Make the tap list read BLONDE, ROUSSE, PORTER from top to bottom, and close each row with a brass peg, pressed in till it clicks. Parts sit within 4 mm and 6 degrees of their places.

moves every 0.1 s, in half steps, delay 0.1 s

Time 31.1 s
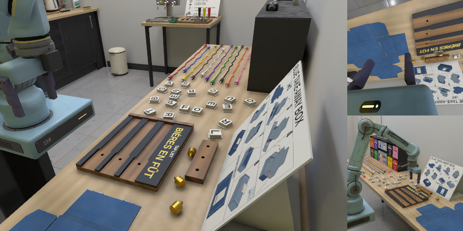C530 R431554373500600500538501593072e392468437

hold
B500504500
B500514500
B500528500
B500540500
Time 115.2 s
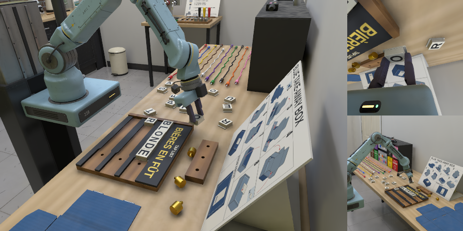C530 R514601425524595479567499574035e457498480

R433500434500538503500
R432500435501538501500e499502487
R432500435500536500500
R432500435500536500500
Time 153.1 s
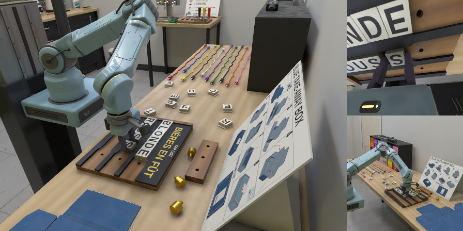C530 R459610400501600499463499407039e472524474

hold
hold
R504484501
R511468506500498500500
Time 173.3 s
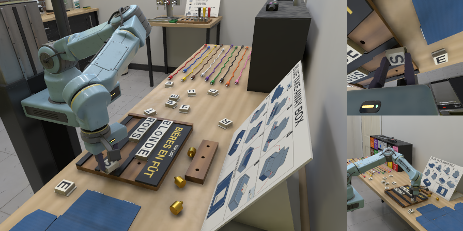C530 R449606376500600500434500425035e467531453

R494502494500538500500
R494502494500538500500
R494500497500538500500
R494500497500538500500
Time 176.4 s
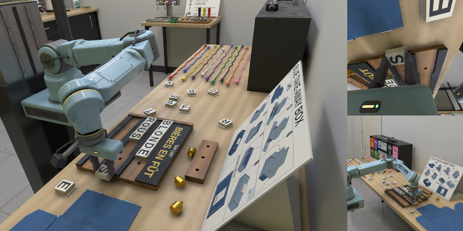C530 R446610379500600500407500538035e474549457

R509506524e512510524
hold
hold
hold
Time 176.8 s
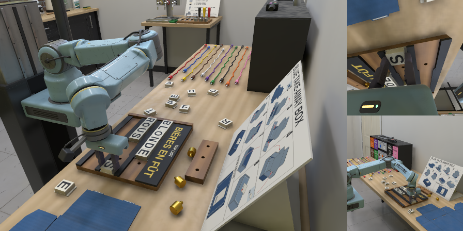C530 R447610383500600499407500538035e475550460

hold
R510506519
R519506543
R530506568
R536506584
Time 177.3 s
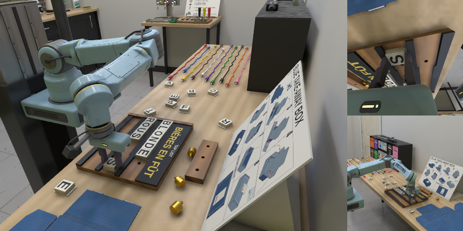C530 R450610389500600499407500538035e478549469

R536506590
R534506581
R524506557
R514506531
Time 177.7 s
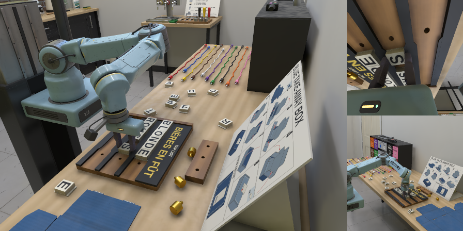C530 R456610404500600499407500538035e482548483

R507504513
R504504504500502500510
R503504500500502500507
hold
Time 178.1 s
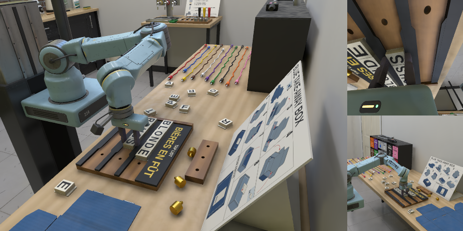C530 R458610409499600499408499538037e482549488

hold
hold
hold
R494484494
R483470486
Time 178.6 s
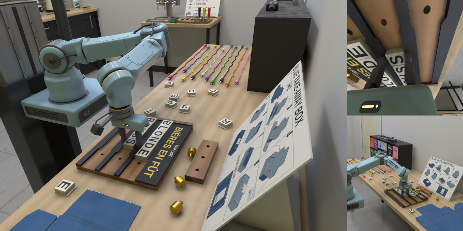C530 R458610409499600499408499539042e482549488

R460470461
R438480435500498500500e480478419
R427490421e474488400
R425494419e468492398
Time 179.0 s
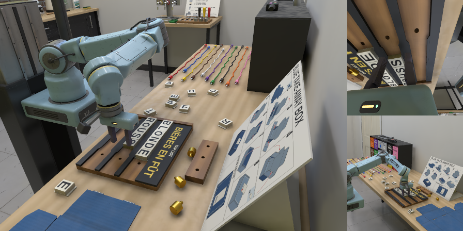C530 R450604401499600499407500538042e480543478

R427498421e464494402
R427502421e458498402
R429506424501500499500e455502407
R432510426
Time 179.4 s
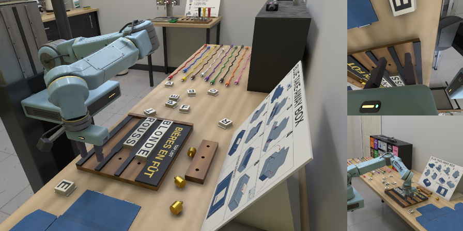C530 R431604381500600500407500538042e469542451

R445518442
R461520460
R481516477
R493512493
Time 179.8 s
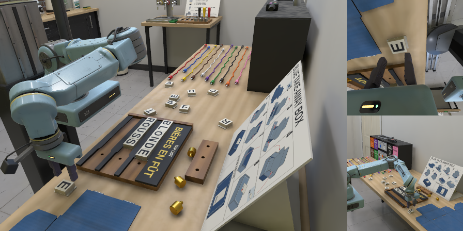C530 R420608370500600501407500538042e463545439

hold
hold
hold
hold
hold
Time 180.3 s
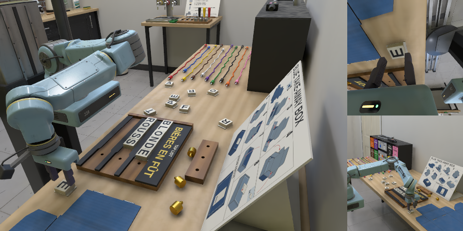C530 R420609370500600501407500538042e463545439

R499512499
R497524500
R497526500
R499518501
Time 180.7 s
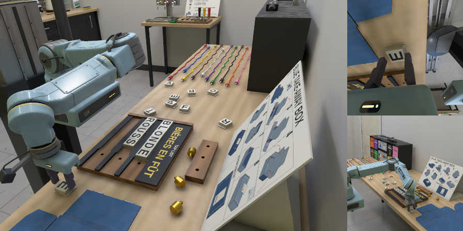C530 R420612370500600501407500538042e463547439

R500510500
hold
hold
R500500500499500501460
R500500500499500501460
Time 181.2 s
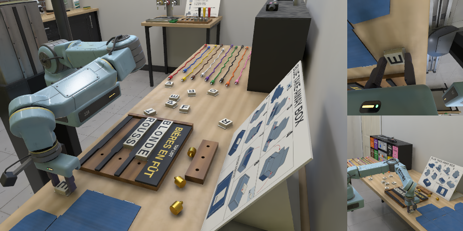C530 R419614370500600501407500538042e463549439

R500500500500500500460
R499500499500500500464
R500500500
hold
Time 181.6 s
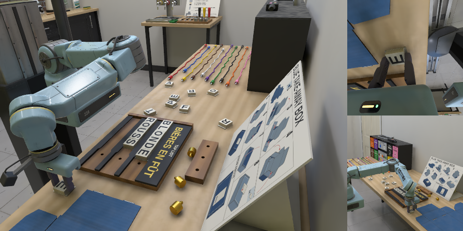C530 R419614370500600500407500538035e463549439

hold
hold
R500480500
R506458500
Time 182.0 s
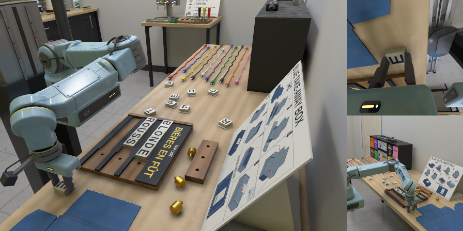C530 R419614370500600500407500538035e463549439

R531444503
R561444508
R583466512501498499500
R590494510e529514542
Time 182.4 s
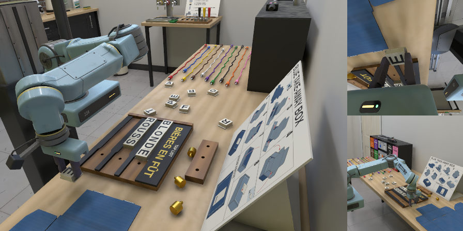C530 R431602371500600500407500537035e466541446

R573520507
R548530507500500500500
R523524503
R508514500
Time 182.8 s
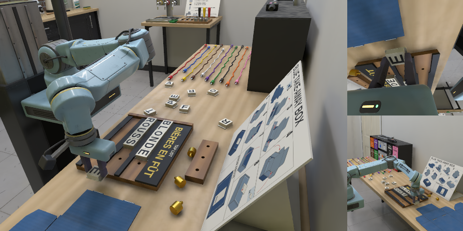C530 R443607372500600500407500537035e470547450

hold
hold
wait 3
R501506507
R505512514499502501500
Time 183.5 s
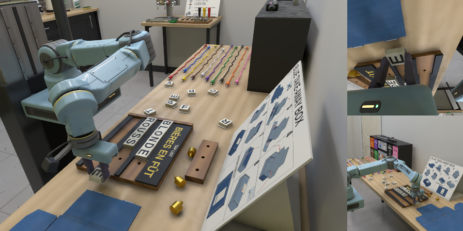C530 R443607372500600500407500537035e470548450

R511512526
R516508540
R523506558
R528508570
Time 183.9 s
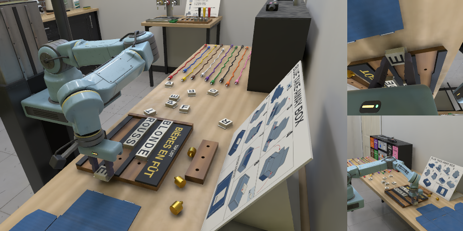C530 R446610379500600499407500538035e475549459

R530506571
R528504567
R526504561
R522504551
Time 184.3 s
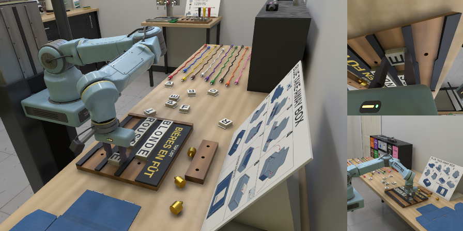C530 R451610393500600499407500538035e479548470

R515504536
R508504520
R503504509
R501502501500500500510
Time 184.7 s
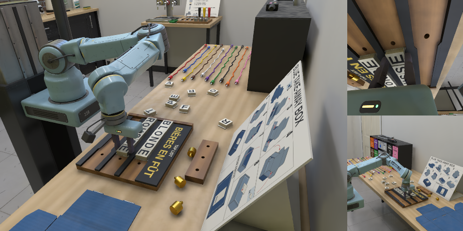C530 R454610401500600499407500538035e481548479

R500502500500500500507
hold
hold
hold
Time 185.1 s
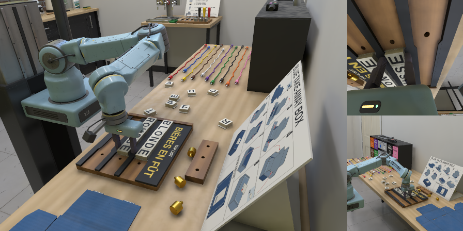C530 R455610401500600499407500538042e481548479

hold
R500482506501502499500
R502466517504502499500
R516468551509504497500e501472538
R532480583511506495500
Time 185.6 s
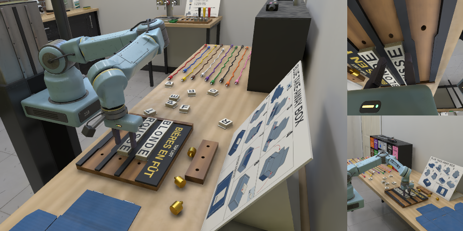C530 R455605404501600502408500539042e480545480

R542488598514506495500
R540494600516508493500
R540500600516508493500
R542500601516508493500
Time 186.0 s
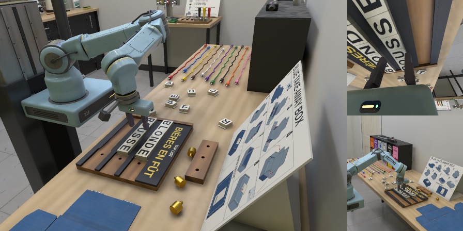C530 R465603428506599513410500544042e481538501

R540498600513508493500
R540498600513508493500
R542498601514506492500
R542500598514506492500
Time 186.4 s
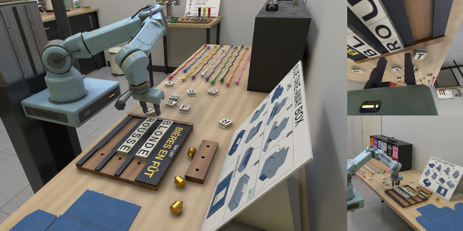C530 R473603447512597521413500549042e479536514

R542500598514508492500
R542500601514508492500e479514582
R540504597514508492500e484550582
R538508591513506493500e483558577
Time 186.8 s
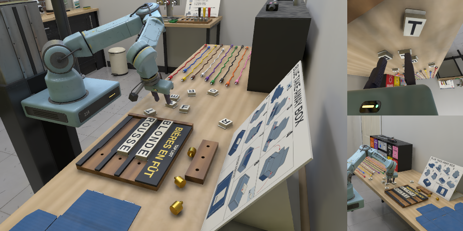C530 R483603469519594530416500554042e474536532

R531514573510506493500e482542562
R522518551509504495500e487526538
R512516527506502497500e494518517
R505510509
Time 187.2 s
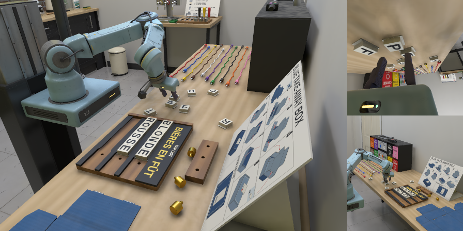C530 R489606483524590535418500557042e471546546

R500504500
R499502499501500499500
hold
hold
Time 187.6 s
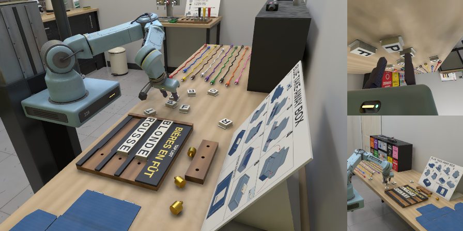C530 R489607484525590536418500557042e471547546

hold
R501514499
R503528497
R504530499
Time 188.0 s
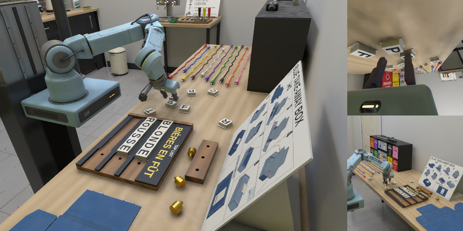C530 R489609483525590536418500557042e471548546

R501522499
R500510500
hold
R500500500
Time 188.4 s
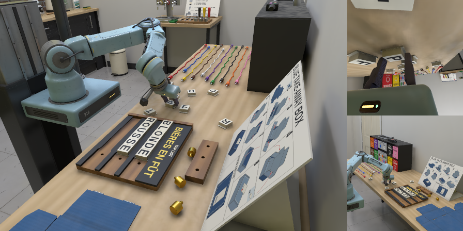C530 R489613483525590536418500557042e472553546

R500500500500500500460
R500500500500500500460
R500500500500500500460
hold
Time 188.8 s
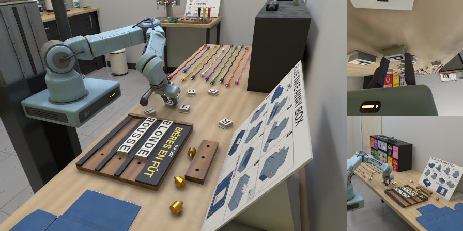C530 R489613483525590536418500557035e472553546

hold
hold
hold
hold
R500482500500498500500
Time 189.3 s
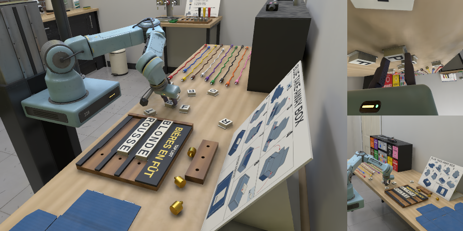C530 R489613483525590536418500557035e472553546

R499464499500494500500
R493458490500482500500
R489462483500470500500
R484470471500464500500
